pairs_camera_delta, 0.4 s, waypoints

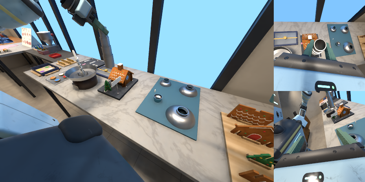R 294 38 153, -90 -12 42, 44 -33 84, 110. L -158 -282 430, 52 24 82, 68 46 -57, 36. Base. Camera 439, 0 -77 -64

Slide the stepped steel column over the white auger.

R: position x=+0 y=+0 z=+0 | L: position x=-133 y=-75 z=+22 rotation rx=+0.0 ry=-15.4 rz=-12.6 grip=-36 | base forward=+0 left=+0 turn_left=+0.0
